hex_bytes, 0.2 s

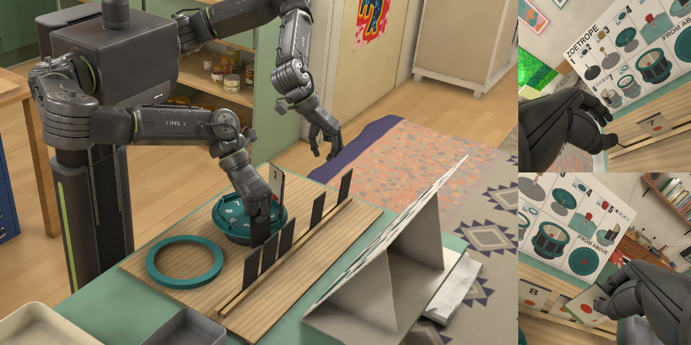R 30 764 1060, 10 99 3, 65 -4 -76, 0, tips 13 32 104, 20 44 106, 4 43 105, -8 35 47, -18 35 43. L 181 744 1288, 2 100 0, -92 2 38, 18, tips 13 -24 104, 20 -54 105, 6 -54 105, -8 -34 54, -18 -33 49. Base. Camera 943, 2 53 85, 100 -4 0

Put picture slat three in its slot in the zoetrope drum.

9666D48357CB82F875FFF8008008008008008008008008008008008008008008005E370C8C27D7810958C71800800800800800800800800800800800800800800800800800800
